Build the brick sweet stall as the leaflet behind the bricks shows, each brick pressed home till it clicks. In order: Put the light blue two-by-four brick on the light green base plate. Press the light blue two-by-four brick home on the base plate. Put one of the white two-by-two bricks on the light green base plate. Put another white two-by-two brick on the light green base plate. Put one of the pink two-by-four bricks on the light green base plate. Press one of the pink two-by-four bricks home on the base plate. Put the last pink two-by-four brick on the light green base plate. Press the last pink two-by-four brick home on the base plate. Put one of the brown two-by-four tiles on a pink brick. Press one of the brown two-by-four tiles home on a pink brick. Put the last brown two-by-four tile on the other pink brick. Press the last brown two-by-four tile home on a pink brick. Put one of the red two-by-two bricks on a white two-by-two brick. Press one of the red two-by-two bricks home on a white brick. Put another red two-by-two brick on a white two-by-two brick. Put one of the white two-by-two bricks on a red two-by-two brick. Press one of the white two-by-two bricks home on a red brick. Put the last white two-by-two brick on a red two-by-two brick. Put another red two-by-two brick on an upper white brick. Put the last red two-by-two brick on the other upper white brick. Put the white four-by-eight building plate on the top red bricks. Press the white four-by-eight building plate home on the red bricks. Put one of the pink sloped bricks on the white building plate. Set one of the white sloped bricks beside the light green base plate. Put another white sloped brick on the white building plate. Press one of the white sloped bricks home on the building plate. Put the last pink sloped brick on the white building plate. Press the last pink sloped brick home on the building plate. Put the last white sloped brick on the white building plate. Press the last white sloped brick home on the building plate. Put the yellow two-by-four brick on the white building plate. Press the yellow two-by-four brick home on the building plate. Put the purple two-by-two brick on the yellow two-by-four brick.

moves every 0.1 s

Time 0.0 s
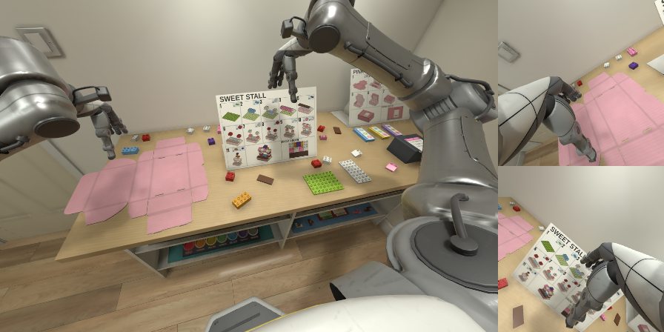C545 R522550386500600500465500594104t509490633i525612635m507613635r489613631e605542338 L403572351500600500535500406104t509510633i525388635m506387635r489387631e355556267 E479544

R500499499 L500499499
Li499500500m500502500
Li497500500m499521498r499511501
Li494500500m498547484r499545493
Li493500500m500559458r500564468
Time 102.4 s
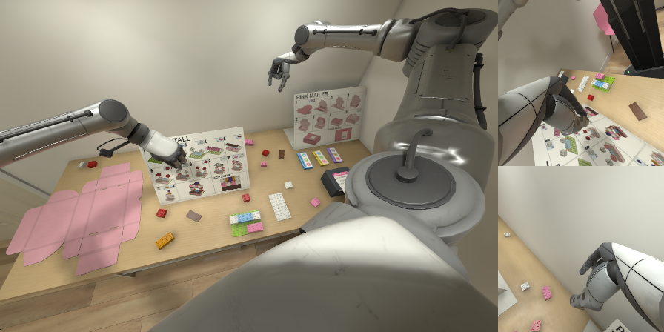C553 R526596438478596484443501582030t513519634i516582636m507547580r490543571e594531350 L434620344506598519404501527000t517458633i518445635m507452573r489455565e367550270 E467552

R471511494501520501500e492497505
R471515494501520500500
R470523494501519500500
R470532494501520499500
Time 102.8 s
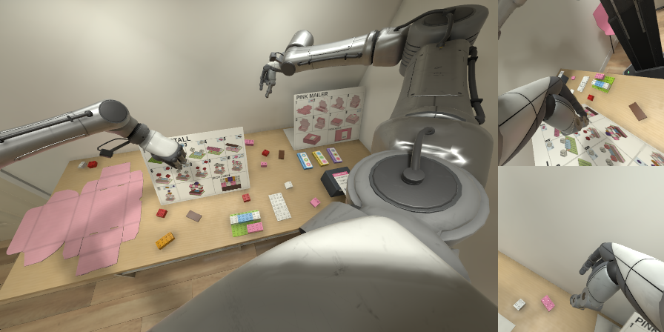C553 R512603437475596491472501596030t513519634i516582636m507547580r490543571e591532353 L434620344506598519404501527000t517458633i518445635m507452573r489455565e367551270 E467552

R472541495501519499500
R475548496501517498500
R480552496501514497500
R484554496501511496500
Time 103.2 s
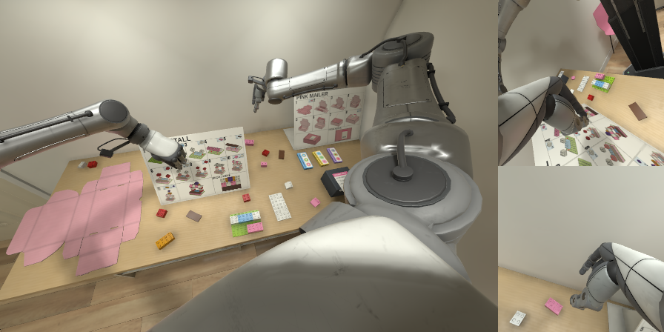C553 R502622436477597498495501600030t513519634i516582636m507547580r490543571e583544358 L434620344506598519404501527000t517458633i518445635m507452573r489455565e368550270 E467552

R487555497501508495500e471535512
R490556498501507495500
R492554498501505495500
R495553497500503495500
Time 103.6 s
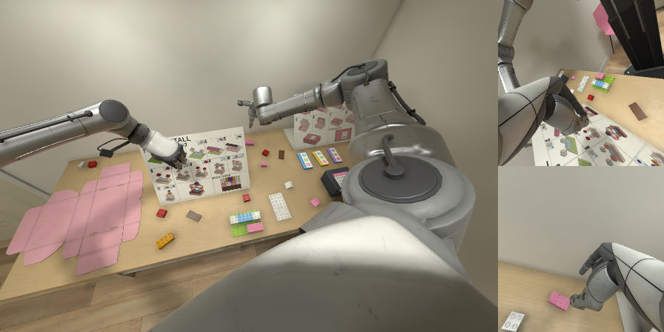C553 R498646436483599500505501600030t513519634i516582636m507547580r490543571e573559362 L434620344506598519404501527000t517458633i518445635m507452573r489455565e368550270 E467552

R497547498500502496500e476532502
R498540498500502496500e479527500
R499531498501501497500e482523500
R499523498501500498500
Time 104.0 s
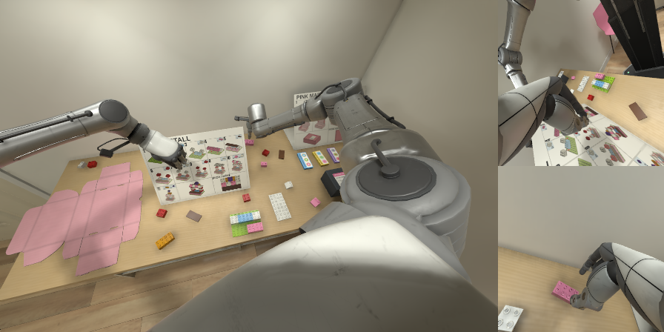C553 R498663436489599500508501600030t513519634i516582636m507547580r490543571e565570362 L434620344506598519404501527000t517458633i518445635m507452573r489455565e368550270 E467552

R500512499
R499503499500500499500
hold
hold
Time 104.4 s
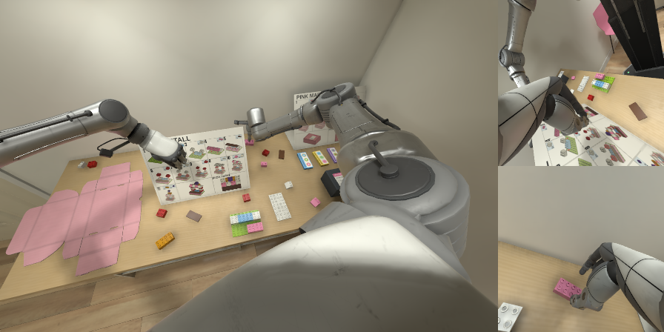C553 R497667436490600500507501600030t513519634i516582636m507547580r490543571e563572362 L434620344506598519404501527000t517458633i518445635m507452573r489455565e368550270 E467552

hold
hold
hold
R501498499
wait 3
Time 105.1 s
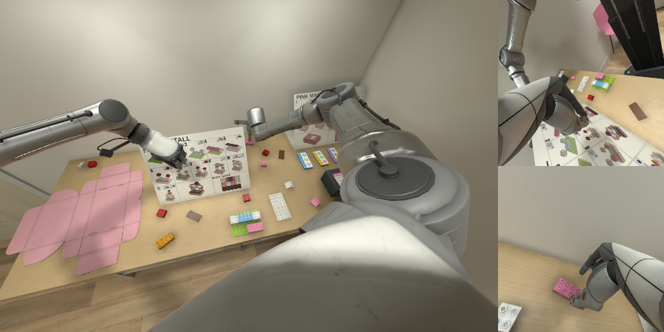C553 R498667436490600500508501600030t513519634i516582636m507547580r490543571e564572362 L434620344506598519404501527000t517458633i518445635m507452573r489455565e368550270 E467552

R498504498
R497511498501501500500
R497517497
R498519497
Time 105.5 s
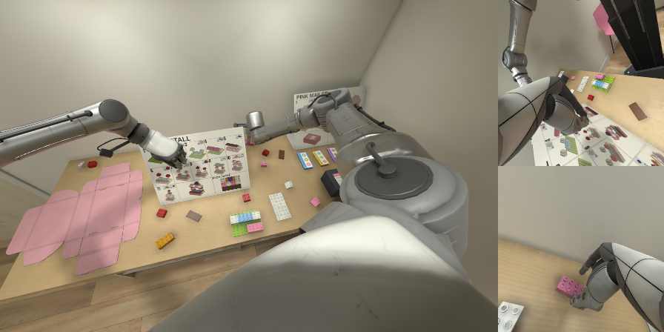C553 R497672436490600501508500600030t513519634i516582636m507547580r490543571e562576362 L434620344506598519404501527000t517458633i518445635m507452573r489455565e368550270 E467552

R499517498
R499513498
R500508498
R499503498
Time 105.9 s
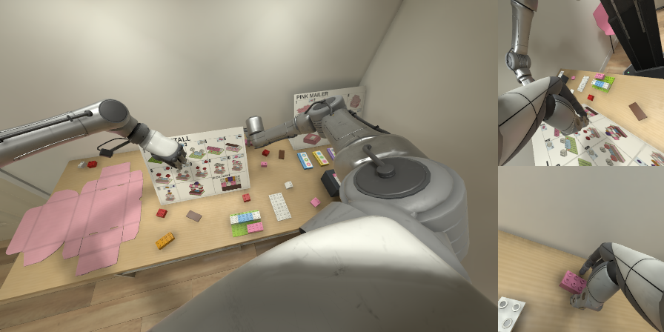C553 R497678435490600501508500600030t513519634i516582636m507547580r490543571e560581361 L434620344506598519404501527000t517458633i518445635m507452573r489455565e368550270 E467552

R500500499
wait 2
Rt501503500i500498500
Rt501506500i500495500
Ri500495500
